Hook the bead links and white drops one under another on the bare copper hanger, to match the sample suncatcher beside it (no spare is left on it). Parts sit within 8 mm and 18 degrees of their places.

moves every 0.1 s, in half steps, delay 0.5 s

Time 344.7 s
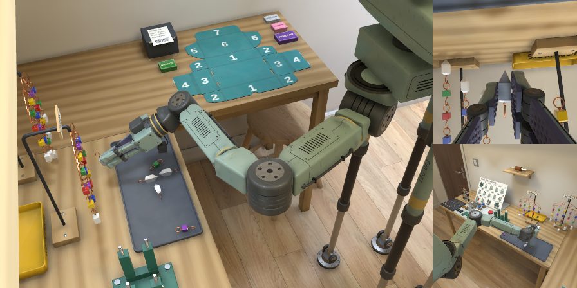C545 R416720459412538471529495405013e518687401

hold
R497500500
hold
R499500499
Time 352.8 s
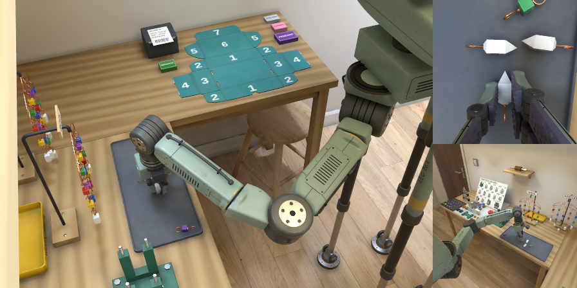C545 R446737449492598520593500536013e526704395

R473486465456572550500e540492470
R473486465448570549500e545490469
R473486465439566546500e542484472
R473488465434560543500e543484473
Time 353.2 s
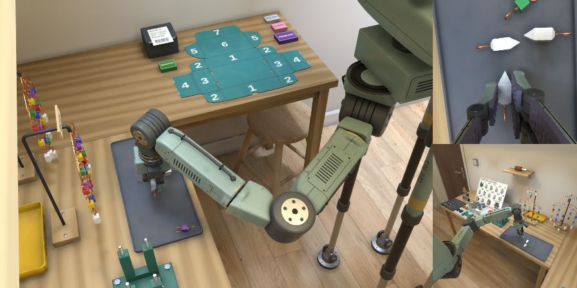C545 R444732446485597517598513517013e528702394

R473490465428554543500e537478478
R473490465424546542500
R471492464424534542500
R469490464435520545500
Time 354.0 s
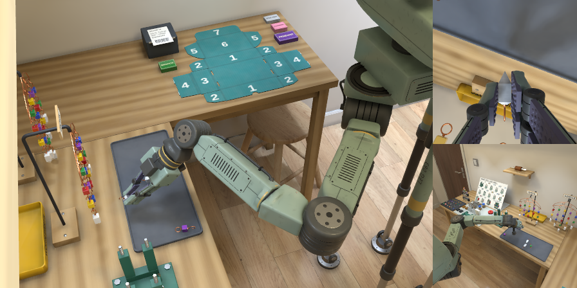C545 R432726430425563480540519410013e545694382

R488498490497500511500
R492498494
R493500496
hold
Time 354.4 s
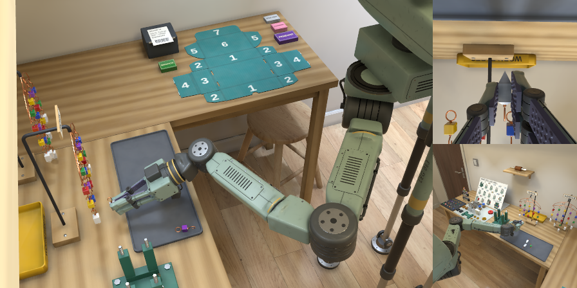C545 R426725424409529471531500405013e549702382

R497500500
hold
hold
hold
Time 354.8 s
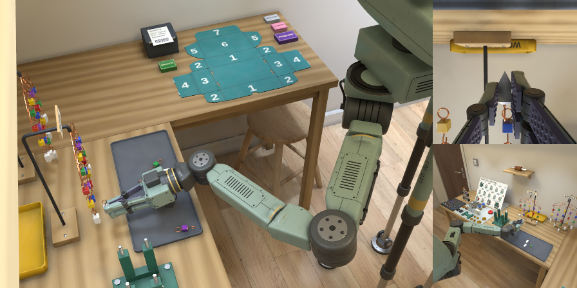C545 R423725422407521470531500405013e549704382

R499496496
R495492491501500501500
R489490491
R486492494
R487496495
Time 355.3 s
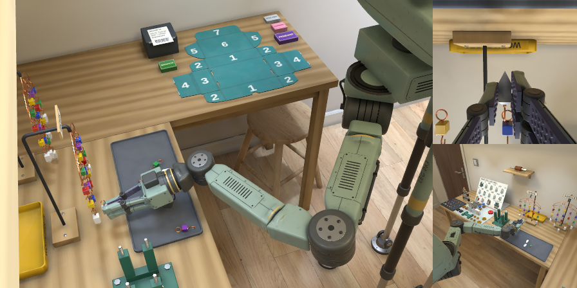C545 R423725422407521470531500405013e548704382

R487500495
R489504497
R492506497
R496510498
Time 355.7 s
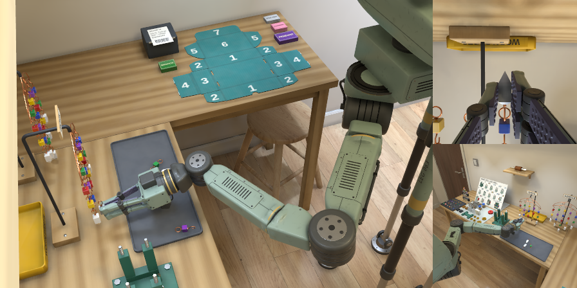C545 R421723420407521470531501405013e548704382

R497510500
hold
R500502500
hold
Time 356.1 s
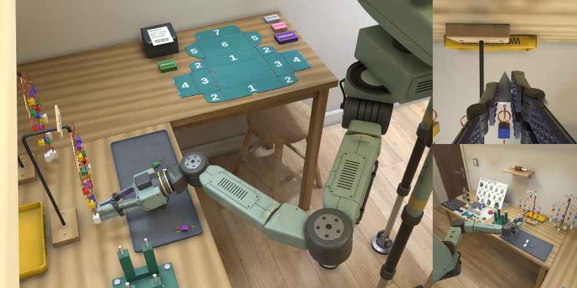C545 R418724419407521470531500405013e547704383

hold
R500500500499498501510
R500500500499498501506e497496500
R500500500500500500500
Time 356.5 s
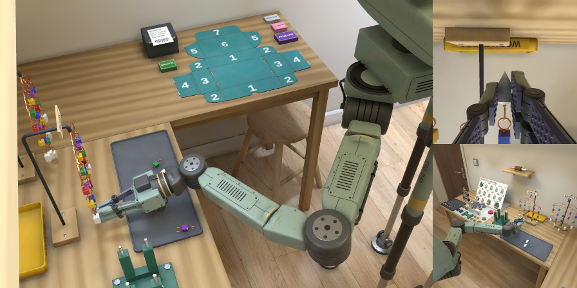C545 R418725419407521470531500405013e547705383

hold
R501500501
R503500500
R508500503
R520500506
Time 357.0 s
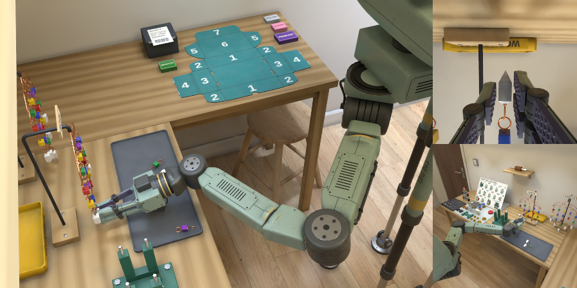C545 R418725419407520469532500405019e546705383

R526500516503500494500
R530500526506500483500e499470496
R534500545511500465500e479438501
R538502563516500450500e457420513
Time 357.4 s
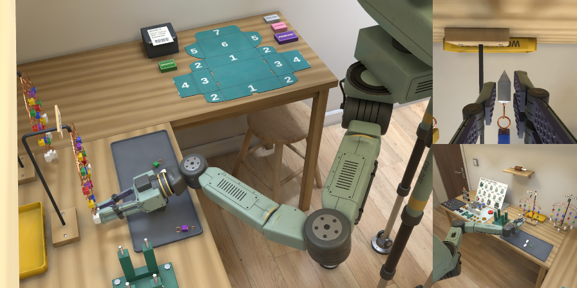C545 R418725419407520469531500405019e546705383

R537504580520500437500
R533506584522500430500
R530506587522500427500
R530506590523500426500e416454563
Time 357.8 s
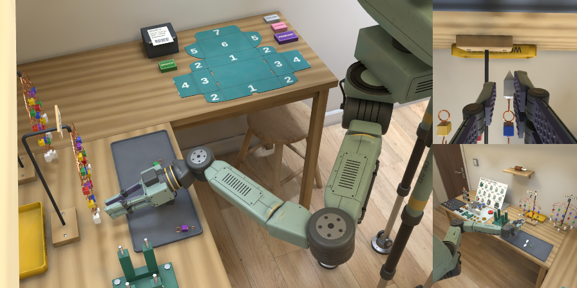C545 R424725424409529470531501405019e548703382

R530506590529496426500
R529506586533486430500
R529510586537470432500
R527512584539452436500e431518576
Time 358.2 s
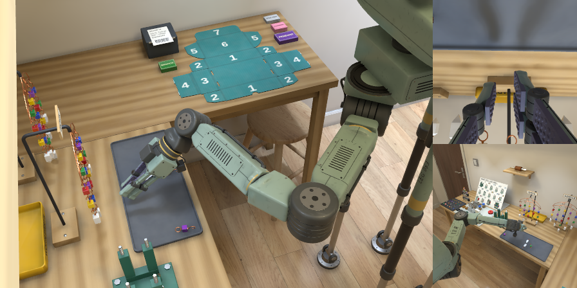C545 R432726440432570478532500405019e537688386

R523516571531442449500e454522557
R520518556521440461500e472522537
R513520534512454475500
R505514517505474490500
